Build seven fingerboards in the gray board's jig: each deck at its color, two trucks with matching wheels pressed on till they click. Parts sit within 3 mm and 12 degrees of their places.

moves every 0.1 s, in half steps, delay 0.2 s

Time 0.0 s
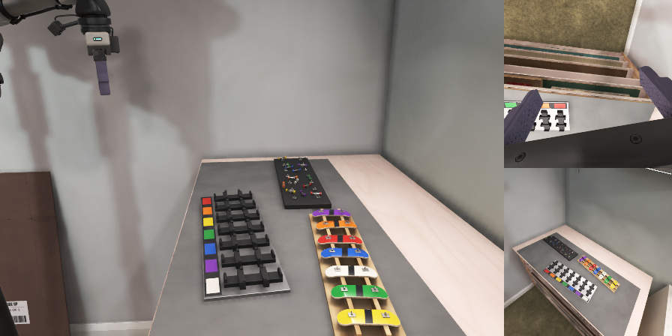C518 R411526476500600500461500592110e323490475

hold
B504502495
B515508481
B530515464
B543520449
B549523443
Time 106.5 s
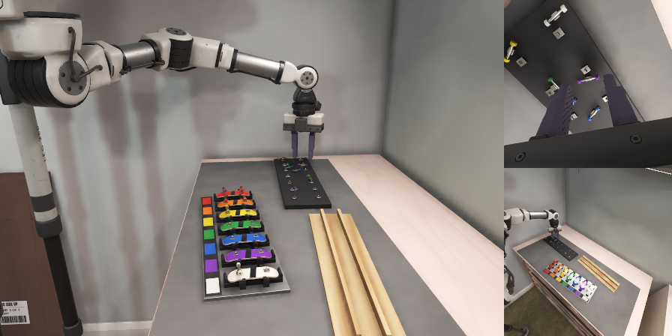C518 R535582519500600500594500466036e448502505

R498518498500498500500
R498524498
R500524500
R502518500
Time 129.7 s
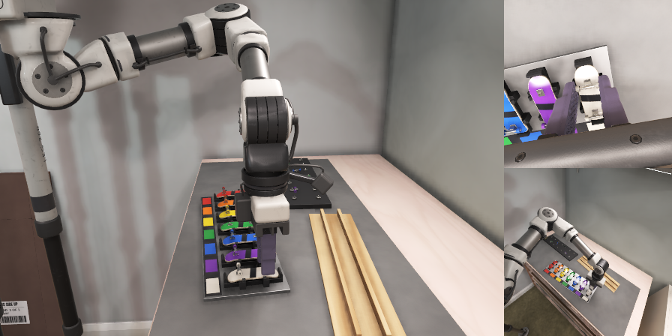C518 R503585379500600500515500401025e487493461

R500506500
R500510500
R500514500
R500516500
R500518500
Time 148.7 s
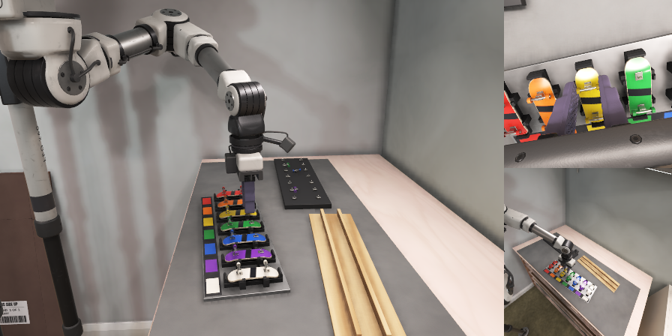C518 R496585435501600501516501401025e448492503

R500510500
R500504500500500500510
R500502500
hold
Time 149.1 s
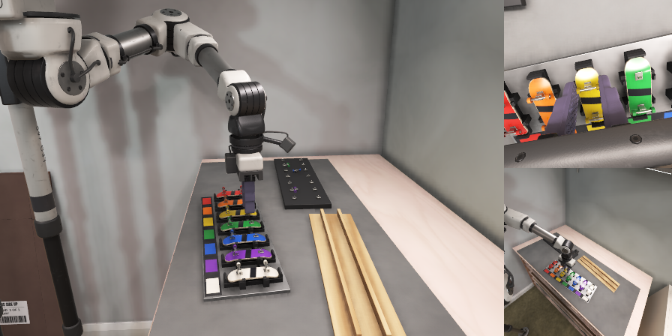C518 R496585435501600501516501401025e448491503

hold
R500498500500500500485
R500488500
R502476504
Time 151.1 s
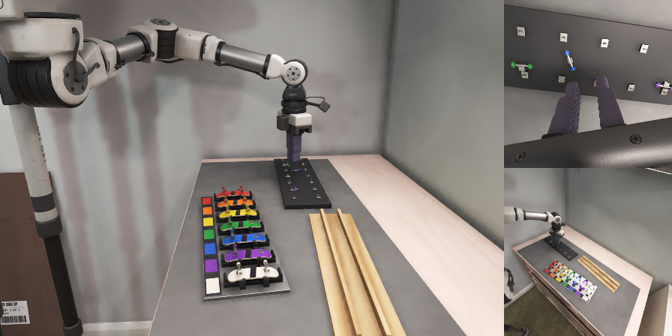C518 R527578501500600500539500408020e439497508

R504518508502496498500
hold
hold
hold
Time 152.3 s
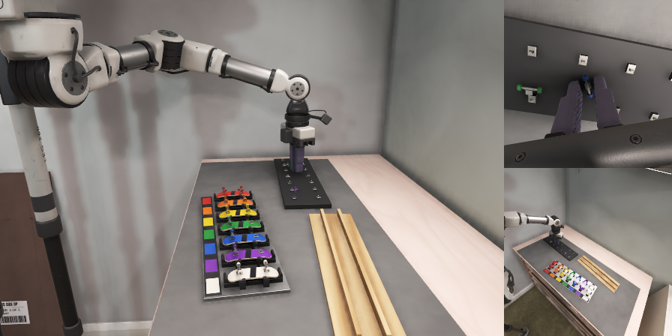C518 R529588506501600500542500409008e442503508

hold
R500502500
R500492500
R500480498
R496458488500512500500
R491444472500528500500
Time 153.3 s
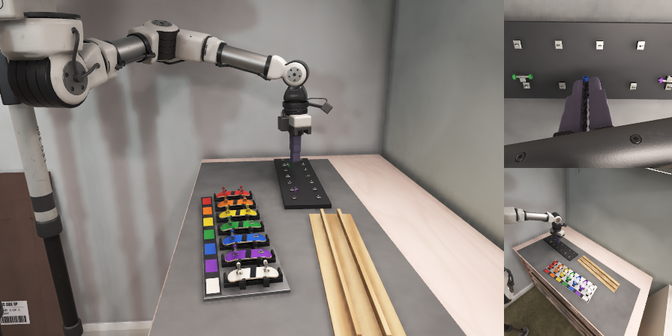C518 R526577496501600501521500402005e439497508

R463500377498560500500
R463500377498558500500e512500496
R461500378500558502500
R461500378500558502500
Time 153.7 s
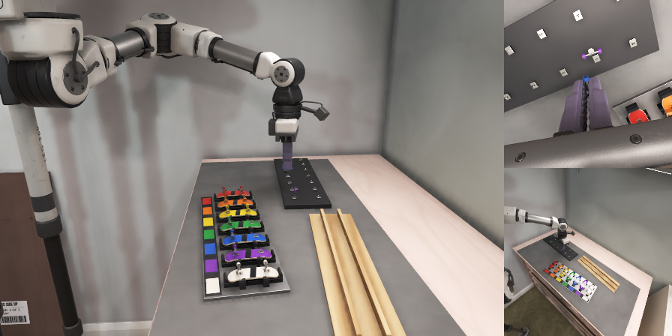C518 R519576471501600501478501403005e439493507

R463500377500558500500
R463500377498558500500
R463500377498558500500
R463500377498558502500
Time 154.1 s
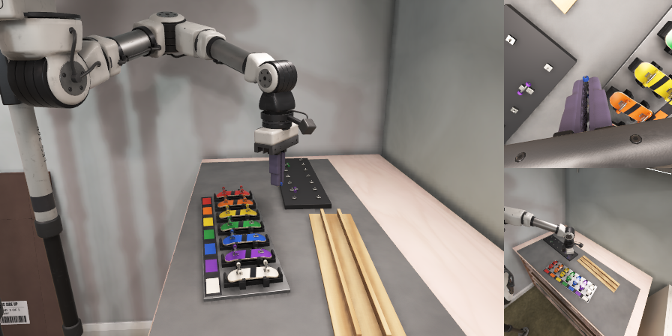C518 R511576445501600501439501421005e445493504

R463504379500558500500
R463508385500558500500
R470518407500558500500
R479526433498556500500
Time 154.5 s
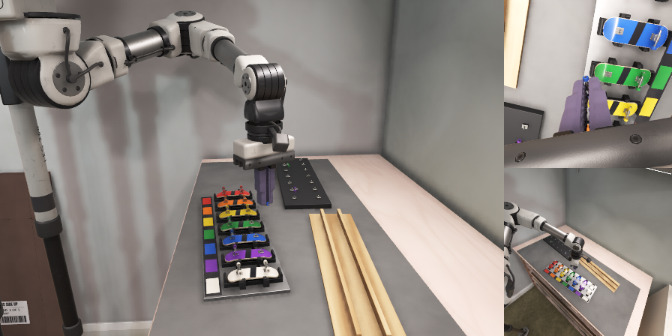C518 R503576419501600501412501453005e459493496

R489530464498538500500
R496526488500518500500
R500516498
hold
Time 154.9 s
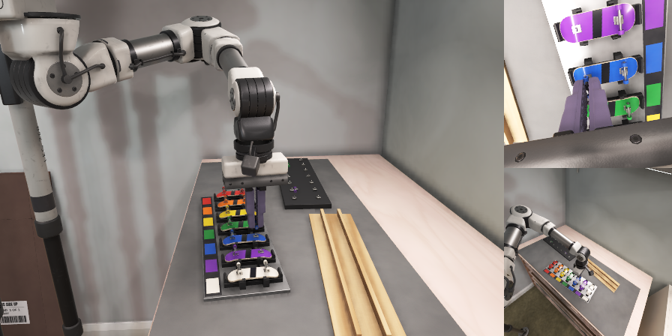C518 R499582407501600500401501484005e469497488

hold
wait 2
R500502502
R502504500500498500500
R502508500
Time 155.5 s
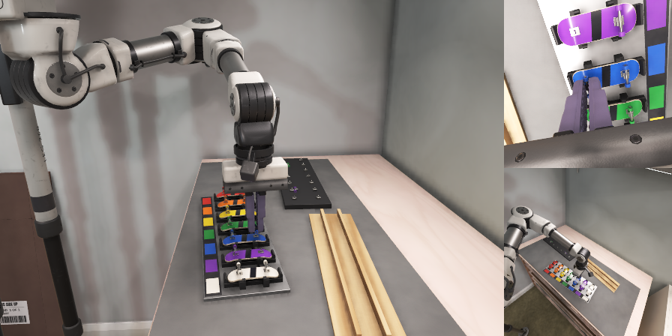C518 R499583407501600500401501485005e470498488

R500508500
R498506500
hold
hold
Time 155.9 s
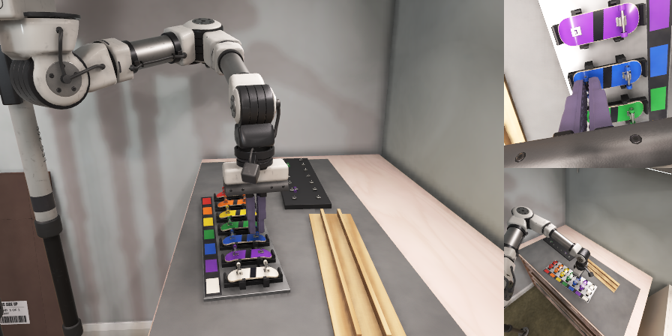C518 R500584407501600500401501484005e470498488

R500502500
R500498500
hold
R498498500498500500500
R498504500
R500508500
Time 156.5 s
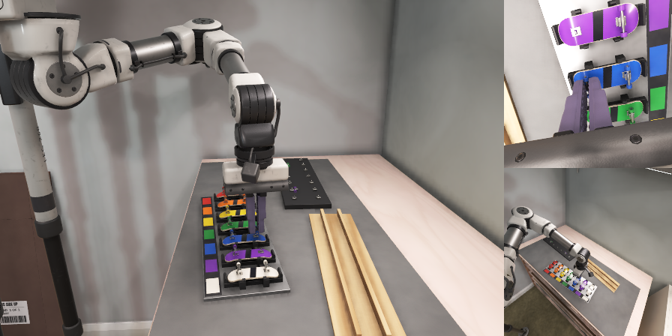C518 R499584407501600500401501484005e470498488

hold
hold
hold
hold
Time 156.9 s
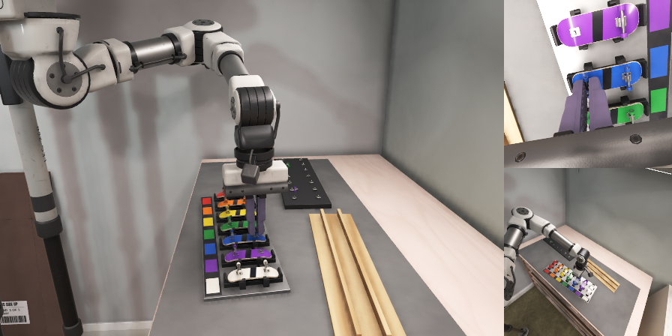C518 R499585407501600499401501484005e470499488

R500506500
R500510500
R500514500
R500518500
R500520500
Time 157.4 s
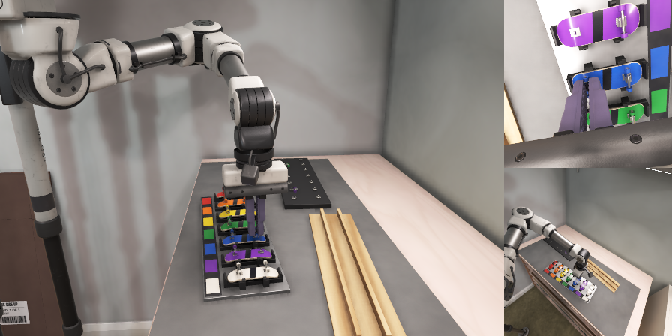C518 R499585407501600499401501484005e470499488

R500518500
R500510500
R500504500500500502512
R500502500
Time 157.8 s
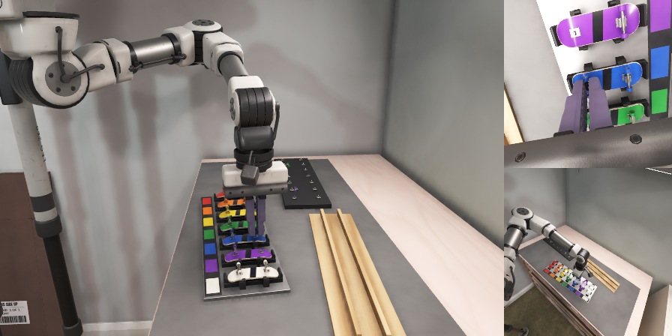C518 R499585407501600499401501484005e470499488

hold
hold
hold
hold
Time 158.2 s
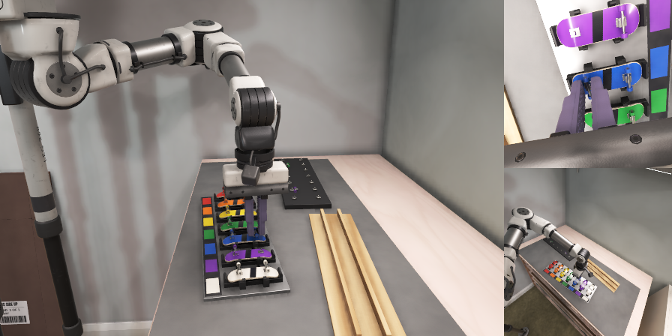C518 R499585407500600500401500484017e470499488

R500498500500500500518
R500488500
R500474504498494498500
R507462520488476496500
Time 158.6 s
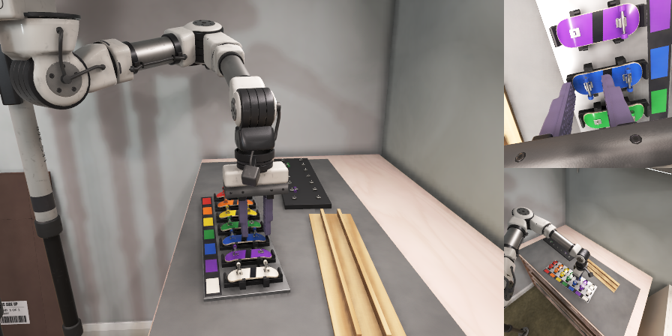C518 R499585407500600499401500484035e470499488

R514458539476456493500
R527468573472446489500
R534482599471444487500e371528585
R539492615473446485500e365536574
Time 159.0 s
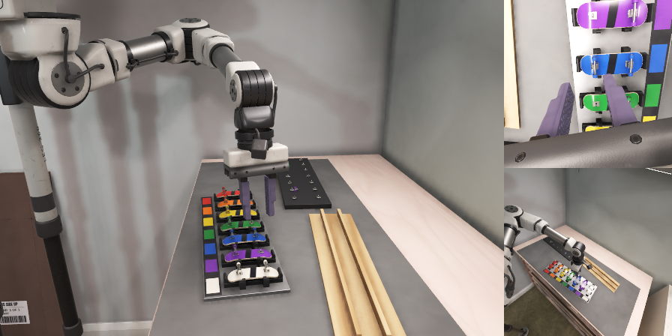C518 R501577413505599489407501464035e461497495

R541496618475446483500e366536560
R543498618479444479500e380536541
R543498618481444477500
R541502620483446475500
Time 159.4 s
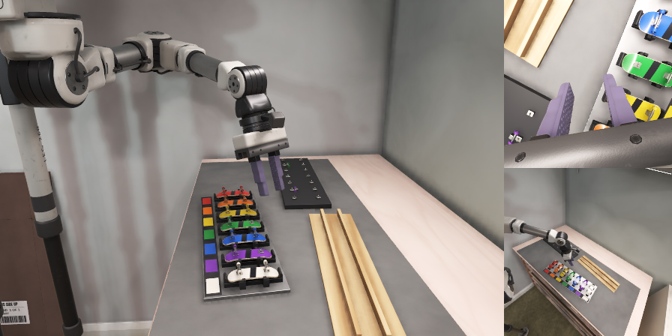C518 R510575437524594476429500430035e434503511

R541506620485446475500
R536518603489444472500
R529530579491446472500
R518534547495456476500
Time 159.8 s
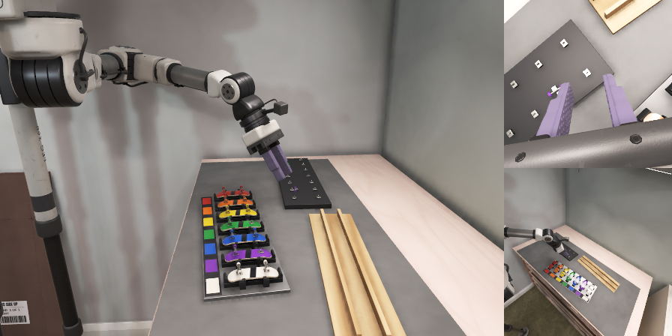C518 R519577464553583482467501406035e408515515

R511530524497466482500
R504518506500480488500
hold
hold
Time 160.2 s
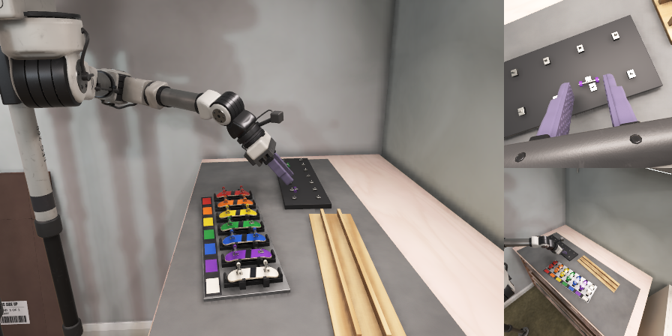C518 R521582471566575494491500400035e403527514

hold
R506508498500498500500
R512516500
R516520499
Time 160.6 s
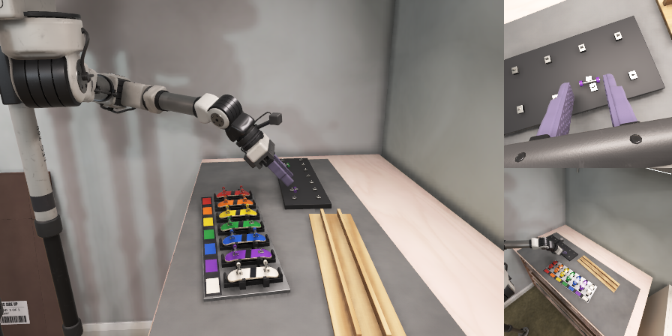C518 R521583471567574495492501400035e402530514

R516516499
R512512498
R508510500500500500465
R504506500
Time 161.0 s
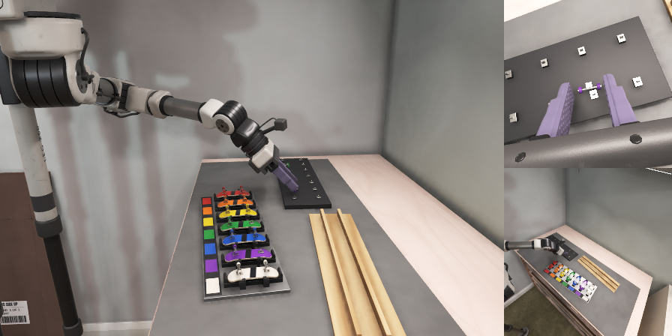C518 R524586471567574496493501400035e405533513

R502502500
hold
hold
hold
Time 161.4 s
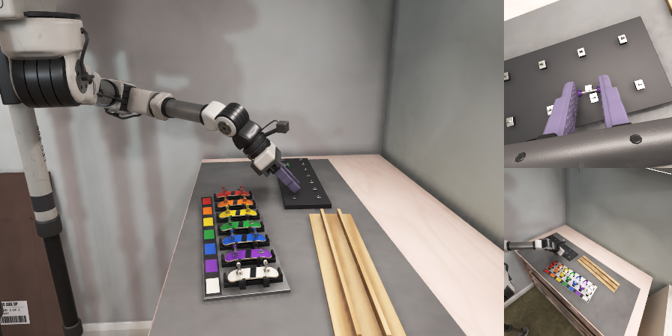C518 R525587471567574496493501400025e406534513

hold
R500494500
R500488500500500502500
R500478500500500506500
R500474500500500508500
R500480498501500514500
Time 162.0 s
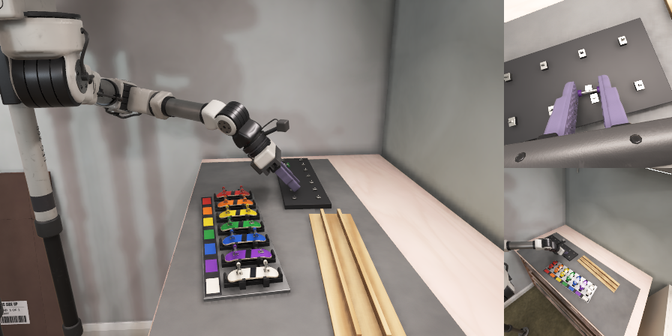C518 R525586471567574496493501400025e406533513

R502490498501500520500
R502498500503500532500
R502502502504500542500
R504502500504500552500
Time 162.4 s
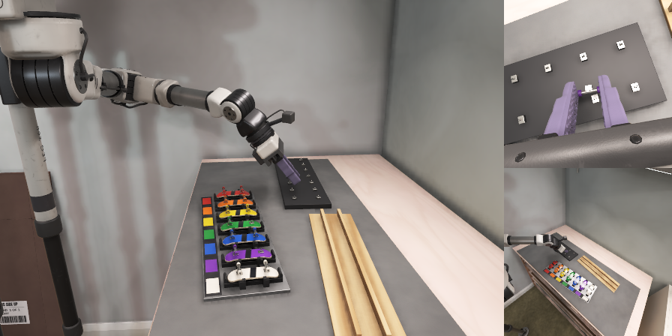C518 R525582470559580496493500400025e411525515

R504504498504500558500
R504504498504500560500
R502504498504500560500
R502502498504500560500
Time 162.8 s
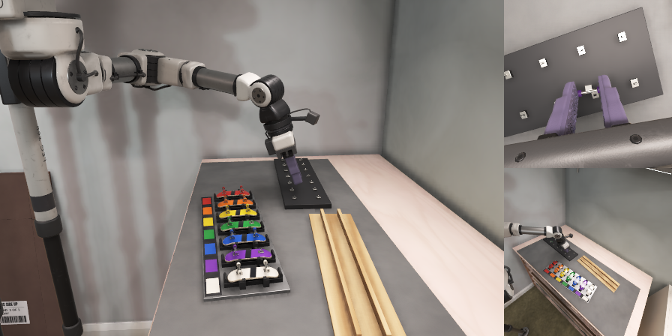C518 R526583471528596499493501400025e431513512

R504502498504500558500
R504504498504500554500
R502504498504500550500
R500504500504500542500
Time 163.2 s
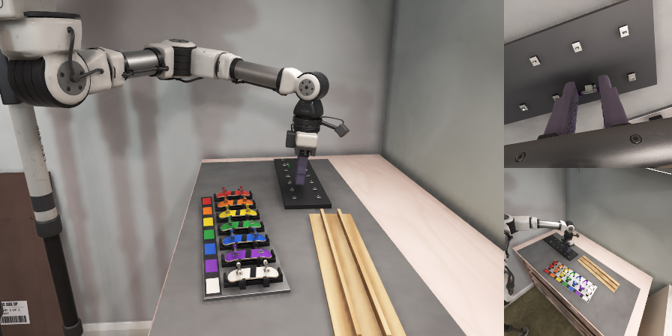C518 R527583470485599501493500400025e453509502

R500504500503500532500
R500510500503500518500e531502471
R500516500e513490485
R500514502
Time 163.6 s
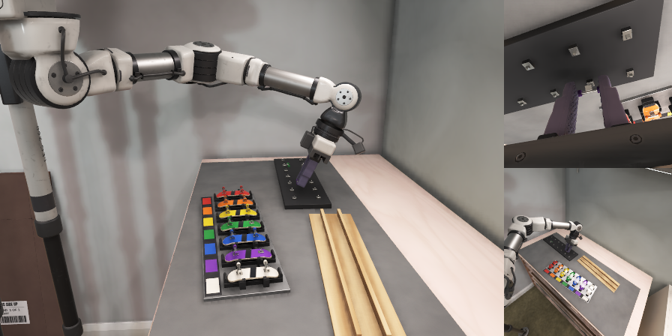C518 R527584470454589503493500400025e470511490

R500512500
R500510500
R500508500500500500510
hold
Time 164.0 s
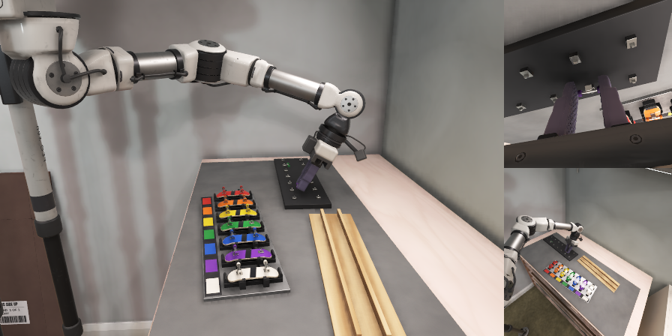C518 R527587470453588504493501400025e471511489

hold
hold
R502498500
R506488500
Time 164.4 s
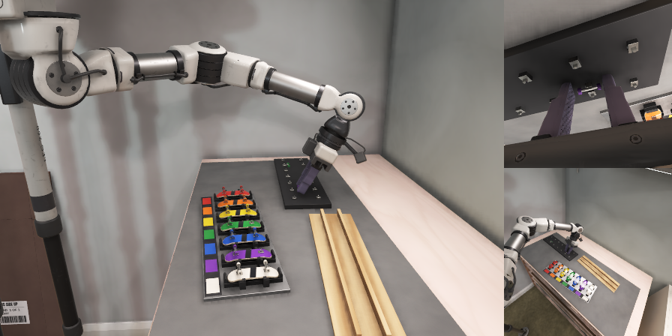C518 R527588470453588504493501400035e471511489

R512480500500500496500
R512480500497500482500
R506484500497500466500
R494486502496500456500
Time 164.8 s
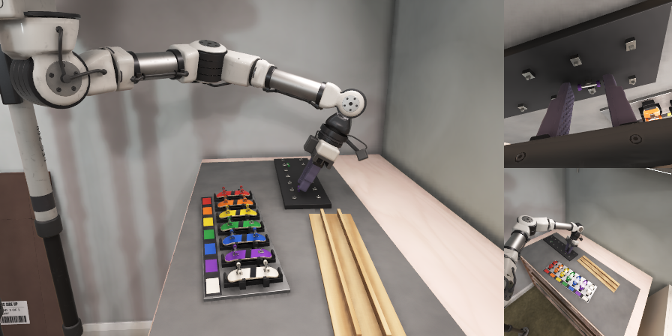C518 R528586470454589504493501400035e471510488

R484488501496500454500
R486492501496498454500
R490498500496498458500
R496500500497500474500
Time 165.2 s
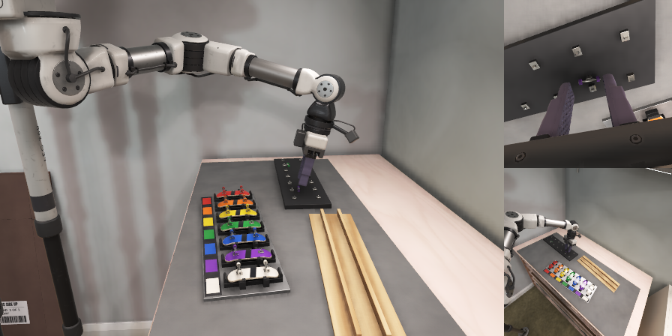C518 R528583470480598502493501400035e457504500

hold
hold
hold
R500508500500504500500
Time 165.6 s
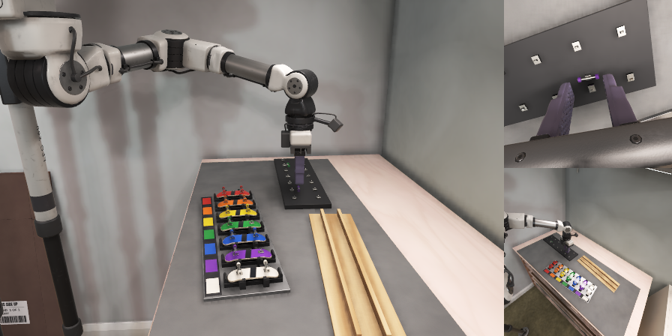C518 R526582470500600500493500400035e446503506

R500518498500506500500
R500524498
R500524500500502500500
R500518500
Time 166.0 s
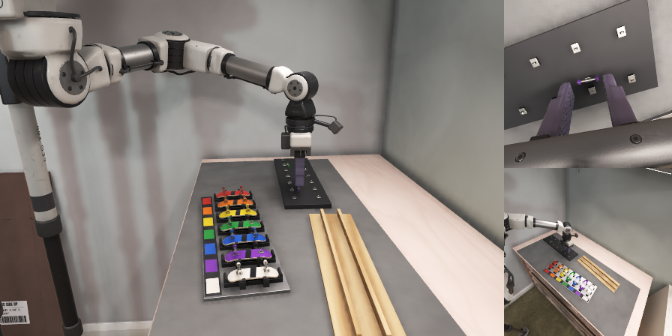C518 R527584470500600500491500400035e447504506

R500512500500500500466
R502506500
hold
R500500500
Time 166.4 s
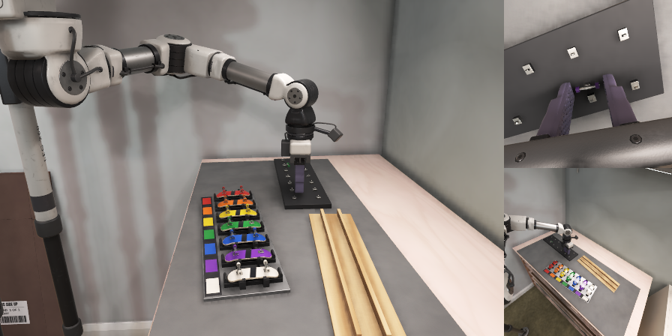C518 R527588470500600500490500400035e447506506

hold
R500490500
R500476498
R496454488500498500500
